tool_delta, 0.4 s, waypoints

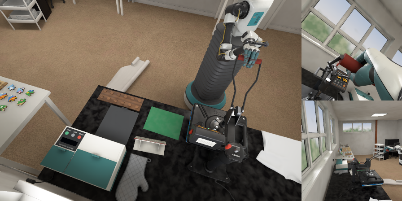R 597 610 675, -22 63 -74, -20 -77 -60, 0, tips 17 45 121, 22 53 126, 6 45 123, -12 47 122, -27 88 110. Base. Camera 1124, 4 83 56, 100 -4 0

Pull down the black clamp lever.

R500429520501500499500t503524487i497477490m499496498r501496497l500500500 B500500500
